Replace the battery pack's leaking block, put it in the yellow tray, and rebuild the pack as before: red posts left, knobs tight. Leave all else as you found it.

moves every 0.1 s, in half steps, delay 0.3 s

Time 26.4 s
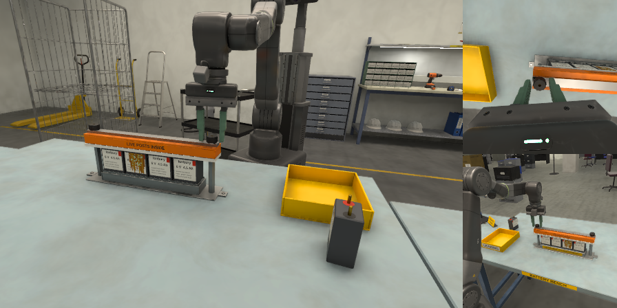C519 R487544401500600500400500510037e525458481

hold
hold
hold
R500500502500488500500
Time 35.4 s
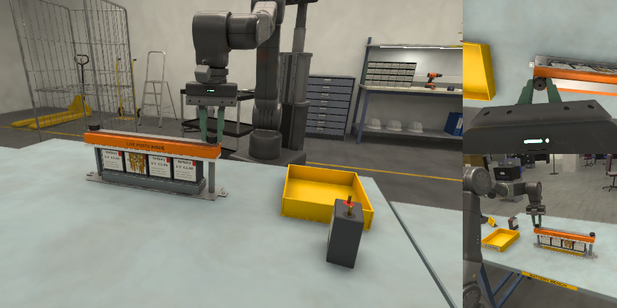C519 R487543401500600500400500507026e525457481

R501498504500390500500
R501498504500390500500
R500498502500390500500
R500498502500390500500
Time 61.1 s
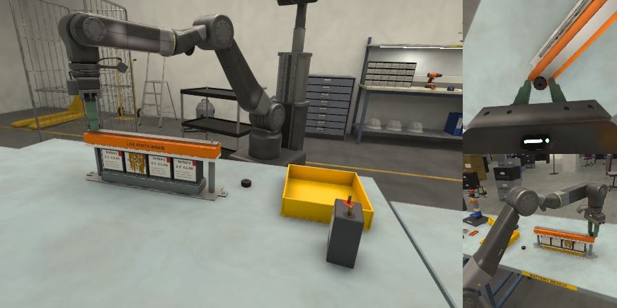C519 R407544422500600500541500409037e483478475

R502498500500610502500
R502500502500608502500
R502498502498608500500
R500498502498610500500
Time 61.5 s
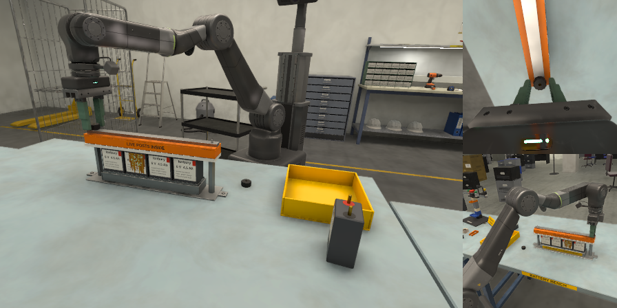C519 R407544422500600500460500408037e483478475

R502498502500610500500
R502498502500610500500
R502498500500606500500
R502498502500594500500
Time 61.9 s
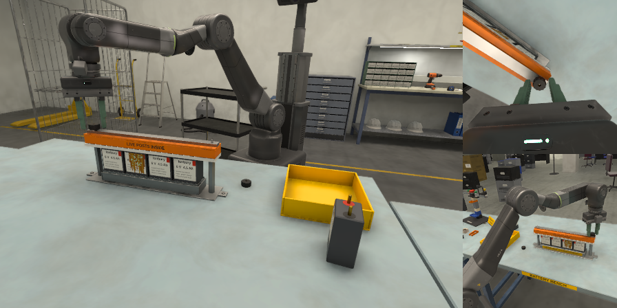C519 R407544423500600500406500467037e483478475

R502498502500574500500
R502498502500540500500
R502498500500512500500
hold
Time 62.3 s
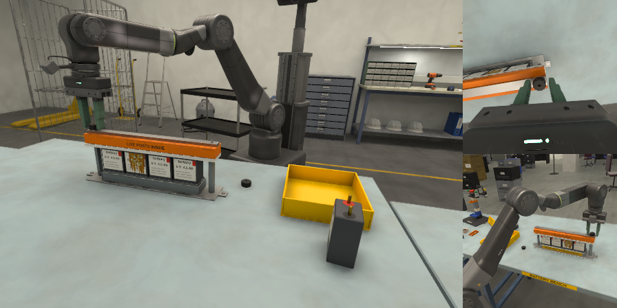C519 R407544422500600500409500542037e483478475

hold
hold
hold
hold
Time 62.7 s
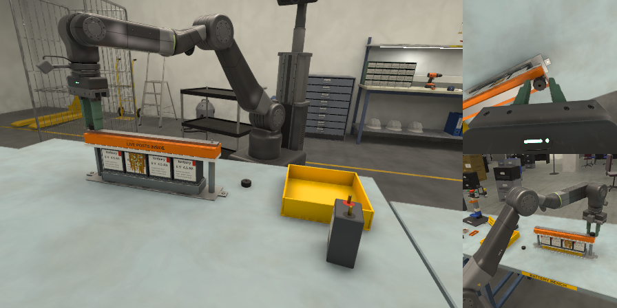C519 R407544422500600500418500558037e483478475

R504500499
hold
R502498502
hold
R502498502500500500463
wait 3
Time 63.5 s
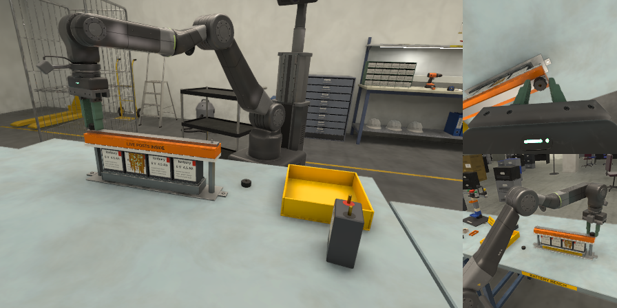C519 R407544422500600500418500558037e483478475

hold
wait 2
R502498500500482500500
R502498502500452500500
R502498502498422500500
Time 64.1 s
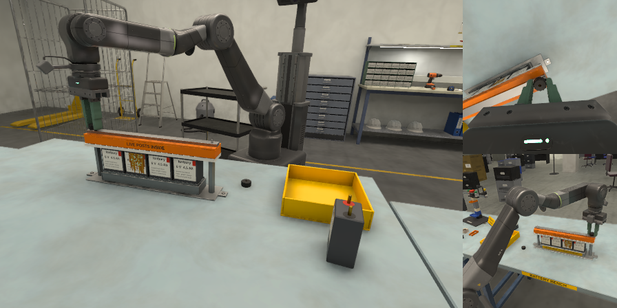C519 R407544422500600500418500558026e483478475

R502498502500402500500
R502498500500394500500
R502498500498392500500
R502498500498390500500
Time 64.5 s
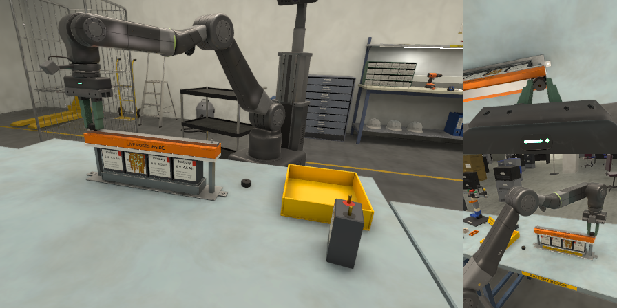C519 R407544422500600500404500528026e483478475

R502498500500390500500
R502498500500390500500
R502498502500390500500
R502498502500390500500
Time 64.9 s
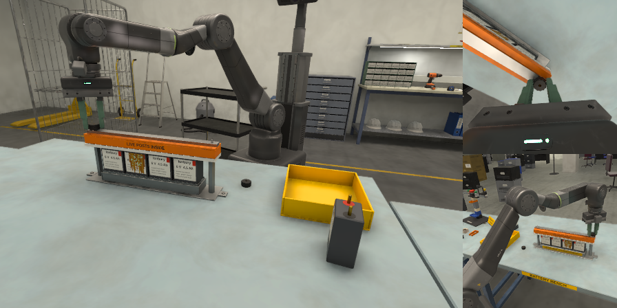C519 R407544422500600500414500449026e483478475

R502498502500390500500
R502498502500390500500
R502498500500390500500
R502498500500390500500
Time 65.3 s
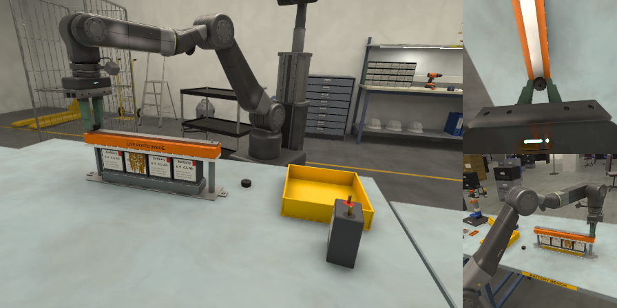C519 R407544422500600500479500402026e484478475

R502498500500390500500
R502498500500390500500
R502498500500390500500
R502498500500390500500
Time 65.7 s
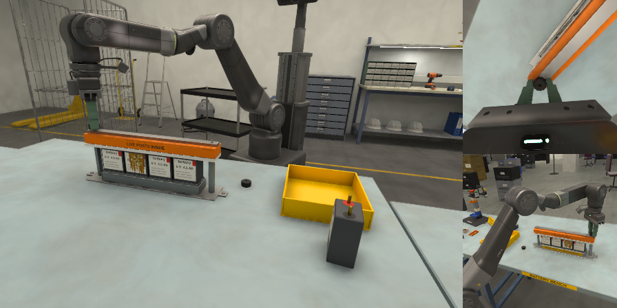C519 R407544422500600500558500419026e484478475

R502498500500390500500
R502498500500390500500
R502498500500392500500
R502498500500392500500
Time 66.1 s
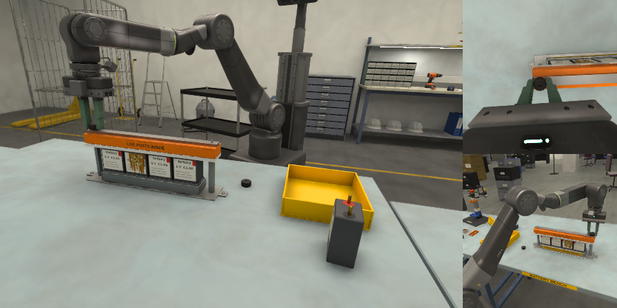C519 R407544422500600500599500488026e483478475

R502498500500390500500
R502498502500390500500
R502498502500390500500
R502498502500390502500
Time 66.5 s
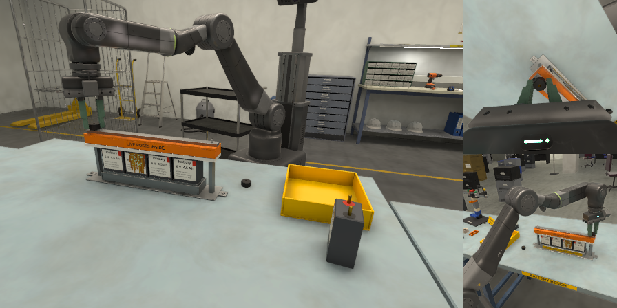C519 R407544422500600500583500556026e483478475

R502498500500390502500
R502498500500400500500
R502498500500414500500
R502498502500442500500
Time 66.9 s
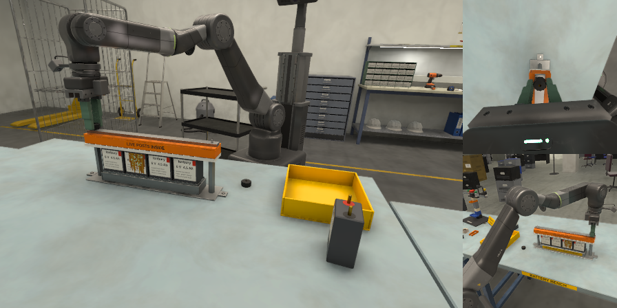C519 R407544422500600500504500600026e483478475

R502498502500476500500
hold
R502498502500500500500
R502498502500500500510
